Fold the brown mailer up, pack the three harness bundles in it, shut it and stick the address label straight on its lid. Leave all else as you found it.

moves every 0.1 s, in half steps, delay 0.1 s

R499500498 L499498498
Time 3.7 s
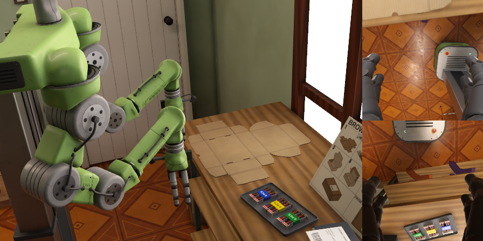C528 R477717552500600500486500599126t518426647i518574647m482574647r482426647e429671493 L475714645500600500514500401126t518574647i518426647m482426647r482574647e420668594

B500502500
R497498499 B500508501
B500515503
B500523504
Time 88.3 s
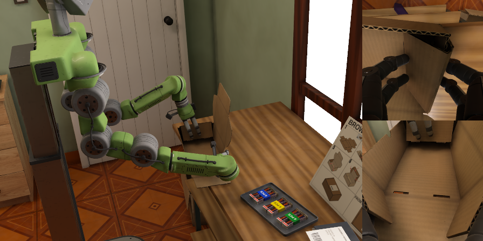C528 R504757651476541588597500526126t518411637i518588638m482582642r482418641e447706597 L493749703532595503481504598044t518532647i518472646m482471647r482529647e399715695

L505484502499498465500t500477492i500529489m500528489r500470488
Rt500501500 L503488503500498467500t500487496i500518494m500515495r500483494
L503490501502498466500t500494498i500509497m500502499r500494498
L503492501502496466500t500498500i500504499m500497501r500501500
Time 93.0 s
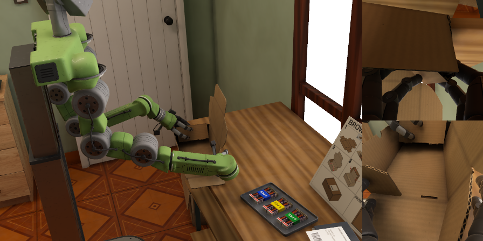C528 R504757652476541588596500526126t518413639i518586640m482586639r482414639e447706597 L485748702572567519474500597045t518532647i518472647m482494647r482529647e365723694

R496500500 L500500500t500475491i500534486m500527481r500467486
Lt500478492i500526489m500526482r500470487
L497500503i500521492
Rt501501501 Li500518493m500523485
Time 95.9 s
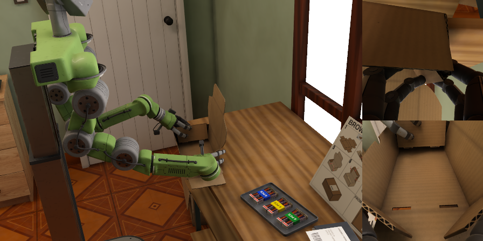C528 R496758656489540591599500512126t518405632i518604627m482590636r482411637e429709598 L485748703572567519474501597028t518526646i518482644m482498644r482523645e365723694

R499496498 Lt500480492i500518493m500523486r500472487
R498496496i500493506
R498496496
hold
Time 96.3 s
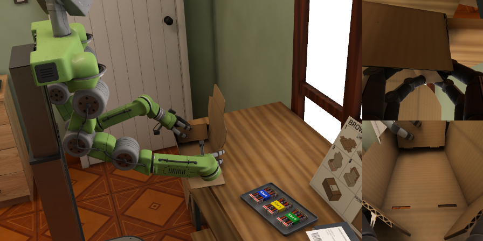C528 R496757655489540591599501511126t518406632i518601630m482589637r482412638e429709598 L485748703572567518474501597028t519526646i518482644m482498644r482523645e365723694

hold
hold
Ri500495504 L500498500503514501500t500486495i500513496m500516491r500479492
L498498501503526501500t500496499i500504499m500505498r500494498
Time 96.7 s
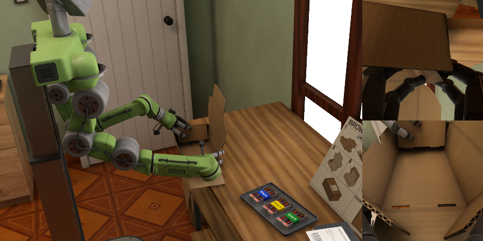C528 R496757655489540591599501511126t518406632i518601630m482589637r482413638e429709598 L485748702573567515478501598028t519526645i518482645m482498644r482523645e364723693

L497498499502520499500t500501500i500500499m500499500r500501500
R498496501 L499498494503508501500t500503500i500500499m500498500r500501500
R499496498 L501500493501502506500t500503500i500499499m500496500r500501500
R500498496 L505500496499500512500t500502500i500498500m500496501r500500499
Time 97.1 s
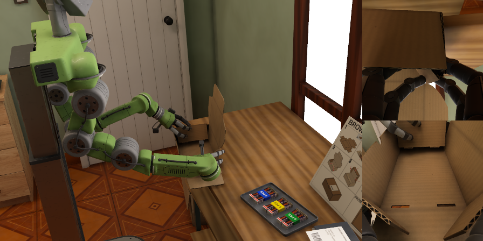C528 R496757655489540591599500511126t518407632i518600631m482589637r482413638e429709598 L485748702572568509487501599033t519529646i518480644m482497643r482528646e364723692

R502500495500496500500t500504503i500493504m500496501r500504501 L505504497498500519500t500506500i500492501m500490501r500503500
Rm500496502r500504502 L504506498498502523500t500508501i500488502m500482503r500506501
R501498497t500504504 L502504499499502516500t499508501i500486502m500477502r500506501
Rt500504503i500497502m500498501r500502501 L500500500501500506500t500502501i500489502m500479502r500505501
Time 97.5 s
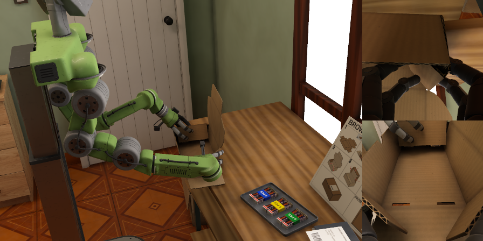C528 R497757654488540591599501513126t518409635i518594634m482586639r482416639e431709598 L486750702563577508487500599052t519537646i518469646m482482646r482534647e372722693

Rt500505504i500496503m500496502r500504502 Lt500498500i500492501r500503500
Rt500507504i500495503m500492504r500506503 Lt500495500r500500499
Ri500494503m500491504r500508504 Li500498500m500497500r500499500
Rt500506503i500493503m500488505r500510504 Li500501500m500504500r500496500
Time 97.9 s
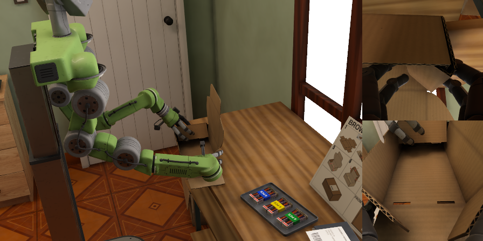C528 R496757654488540591599500513126t518413638i518591636m482584640r482418640e431708598 L485750702562578509487500599057t519535647i518462647m482469647r482536646e372722693

Rt500505503i500494503m500486506r500512505 Lt500490498i500517497m500516496r500484497
Rm500484506r500515506 L502498499t500482495i500529492m500527491r500474493
Rt500504502i500496502m500483507r500517507 Lt500482495i500529492m500525491r500474493
Rt500504502i500496502m500480507r500519507 Lt500488498i500512498m500512497r500482496
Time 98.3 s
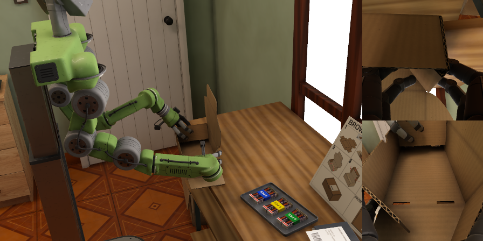C528 R497757653488541591599500513126t518416639i518588637m482582640r482419641e431708598 L486749702562578509486499599026t518525644i518483642m482491640r482524644e373722693

Rt500505502i500495503m500478508r500521508 Lt500493499i500496503m500500502r500490498
Rm500476508r500523508 L498500492t500497500i500489505m500492505r500496500
Rt500505502i500494503m500474508r500525508 L501504493497502508500t500498499i500496501m500497501r500498499
Rt500505502i500494503m500471509r500528508 L506510495496500520500t500499499i500506497m500503497r500499499
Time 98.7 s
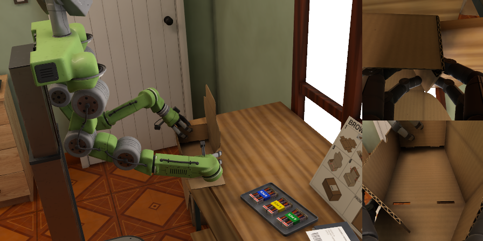C528 R497757653488541591599500513126t518418640i518585638m482582641r482420642e431708598 L486750702561579509487500599031t518525646i518478645m482490642r482525645e374722693

Rt500505502i500494503m500469509r500530508 L509512496496500529500t500498499i500508496
Rt500505502i500493503m500466509r500532508 L507516497495502533500
R496500506t500505502i500493503m500464509r500535508 L503516501495502527500t500494499i500501502m500496504r500491499
Rt500506502i500492503m500462509r500537508 L499512503t500486497i500508500m500505501r500479495
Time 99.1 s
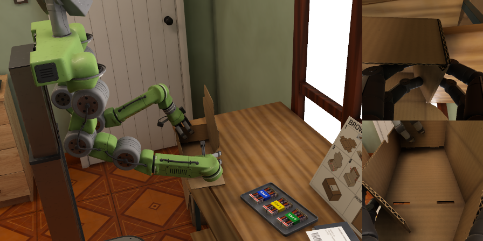C528 R497757653488541591599501513126t518420641i518583639m482581641r482420642e431708598 L487753702544590506487499599027t518527645i518484642m482493640r482527645e386720693

Rt500505502m500461509r500538508 L497508503t500480494i500516495m500515495r500471490
Rm500464509r500536508 L496506502498500501500i500518492m500519490
Rm500463509r500537508 L497504499t500482494i500515494m500521489r500474490
Ri500493504m500461509r500539509 L499502498t500486495i500510496m500518490r500478492
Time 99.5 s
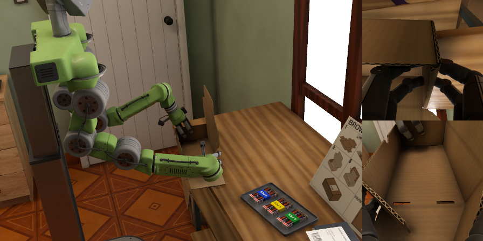C528 R497757653488541590599501513126t518420641i518582639m482581641r482420642e431708598 L487754704542591506487499599005t518518644i518496640m482497640r482517643e387720694

Rr500538509 L499500498
Rm500464509r500536508 L498500501t500488496m500519489
Rt500504502i500493503m500465509r500535508 L497498503i500510495m500519488
Ri500494502m500468508r500533508 L497498503
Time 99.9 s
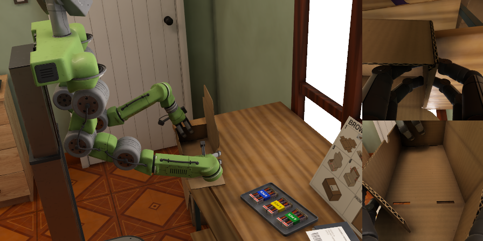C528 R497757653488541590599501513126t518420641i518583640m482581641r482420642e431708598 L486753705542591506487500599004t518516644i518496641m482497641r482516644e387720694

Rt500503501i500495502m500470508r500531508 L497498503
Rt500502501i500498502m500474508r500526508 L499498503m500521487
Rt501500500i500500501m500479507r500522507
Ri500501500m500481506r500519506 L498498501
Rt500498500i500501500m500485506r500516506 Lm500522486r500481493
